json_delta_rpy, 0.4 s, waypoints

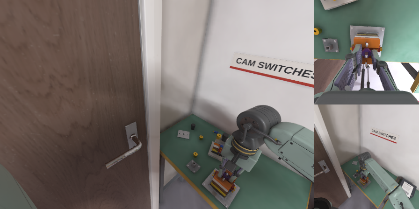R 572 -29 95, 0 0 -100, -26 -97 0, 20. Base. Camera 231 48 548, 70 46 -55, 54 -84 0

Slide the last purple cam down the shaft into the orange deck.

{"arm": {"position": {"x": -0.1, "y": 0.1, "z": -0.5}, "rotation": {"roll": 0.1, "pitch": -0.1, "yaw": -0.5}, "grip": 0.25}, "base": {"forward": -0.1, "left": -0.1, "turn_left": 0.0}}
